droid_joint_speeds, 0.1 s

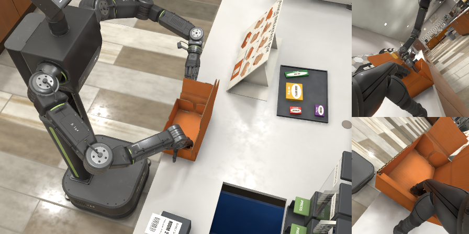R joints 64 33 -83 81 81 -62 -39, 521 -114 919, -1 -29 -96, 11 95 -29, 81, tips 13 -10 103, 18 88 105, 3 88 105, -10 90 102, -24 88 86. L joints 23 56 -35 87 131 -64 -91, 460 222 983, 8 -55 -83, -11 83 -55, 81, tips 13 10 103, 17 -89 104, 3 -91 105, -11 -91 102, -24 -88 86. Torso joints 839. Base. Camera 789 -849 2323, -20 53 -83, 95 30 -3

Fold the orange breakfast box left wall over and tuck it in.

[0.00, 0.00, 0.00, 0.00, 0.00, 0.00, 0.00, 0.00, 0.000, 0.000, 0.000, 0.000, 0.000, 0.000, 0.001, 0.012, -0.002, 0.000, 0.000, 0.000, 0.000, 0.000, 0.000, 0.33, -0.24, -0.28, -0.10, -0.06, 0.04, 0.10, 0.00, 0.000, 0.000, 0.000, 0.000, 0.000, 0.000, 0.000, 0.000, 0.000, 0.000, 0.000, 0.000, 0.000, 0.000, 0.000, 0.001, 0.000, 0.000, 0.00]
